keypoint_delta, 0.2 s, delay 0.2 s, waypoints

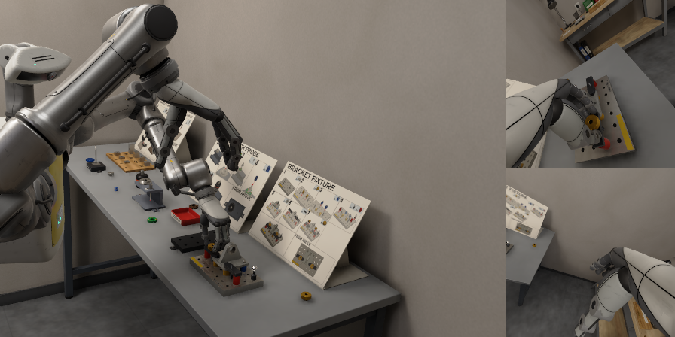R -80 273 874, 0 100 0, 97 0 23, 104, tips 9 -10 133, 25 112 135, 7 113 135, -11 113 131. L -74 737 1491, -1 100 1, -72 -1 70, 31, tips 15 -27 134, 26 -74 135, 7 -74 135, -11 -44 71. Base. Camera 815, 2 31 95, 100 -7 0

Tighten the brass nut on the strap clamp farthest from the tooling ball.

R500500500501501499501501499t500500500 L501501501483499473519499527t500500500i500501500m500500500r500500499 B500499500
